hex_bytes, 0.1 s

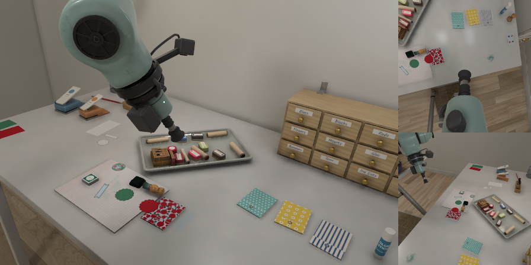R -25 227 403, 45 86 23, 79 -26 -56, 40. Camera 521, 2 48 88, 100 -4 0

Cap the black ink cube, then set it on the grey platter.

8376DF82282184A77C000
